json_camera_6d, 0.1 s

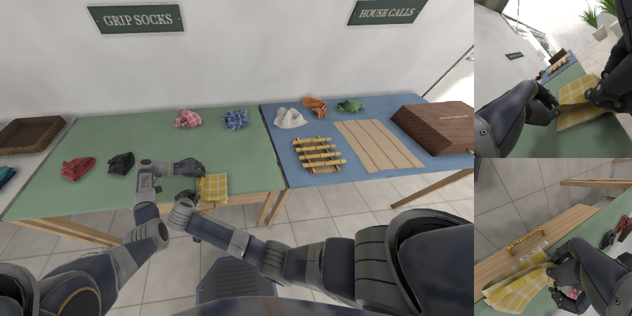R -178 175 698, 35 -24 91, -83 38 42, 0, tips 15 39 124, 22 54 126, 4 54 125, -13 54 123, -28 55 110. L -174 84 768, 50 41 76, -82 50 27, 0, tips 15 -41 124, 22 -56 126, 4 -55 126, -13 -51 122, -29 -54 110. Base. Camera 1492, 0 -61 -79
{"right": {"position": [-0.178, 0.175, 0.698], "rotation": [0.444, 0.894, 0.068, -0.825, 0.378, 0.419], "gripper": 0.000, "thumb": [0.015, 0.039, 0.124], "index": [0.022, 0.054, 0.126], "middle": [0.004, 0.054, 0.125], "ring": [-0.013, 0.054, 0.123], "little": [-0.028, 0.055, 0.110]}, "left": {"position": [-0.174, 0.084, 0.768], "rotation": [0.270, 0.764, -0.586, -0.821, 0.500, 0.274], "gripper": 0.000, "thumb": [0.015, -0.041, 0.124], "index": [0.022, -0.056, 0.126], "middle": [0.004, -0.055, 0.126], "ring": [-0.013, -0.051, 0.122], "little": [-0.029, -0.054, 0.110]}, "base": [0.000, 0.000, 0.000]}

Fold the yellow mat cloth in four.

{"right": {"position": [-0.182, 0.176, 0.697], "rotation": [0.395, 0.916, 0.075, -0.858, 0.339, 0.385], "gripper": 0.021, "thumb": [0.015, 0.027, 0.124], "index": [0.021, 0.066, 0.125], "middle": [0.004, 0.066, 0.125], "ring": [-0.012, 0.066, 0.123], "little": [-0.028, 0.065, 0.110]}, "left": {"position": [-0.177, 0.084, 0.769], "rotation": [0.277, 0.761, -0.586, -0.876, 0.451, 0.171], "gripper": 0.016, "thumb": [0.015, -0.031, 0.124], "index": [0.021, -0.063, 0.125], "middle": [0.004, -0.062, 0.126], "ring": [-0.012, -0.058, 0.121], "little": [-0.028, -0.064, 0.110]}, "base": [0.000, 0.000, 0.000]}
